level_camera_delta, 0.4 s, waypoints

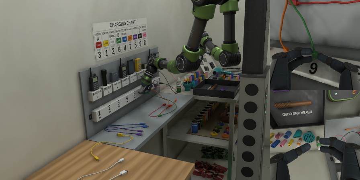R 453 428 2087, -20 97 11, -49 -1 -87, 21, tips 0 -19 129, 12 19 131, -12 19 131. L 32 545 1822, -15 90 42, -63 23 -74, 10, tips 0 14 128, 12 -15 129, -12 -13 131. Base. Camera 646, -2 27 96, 100 6 0

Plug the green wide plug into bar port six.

R500501501500500500501t500500500i500500500m500500500 L497500502497500502490t500494498i500507497m500506497 B500500500
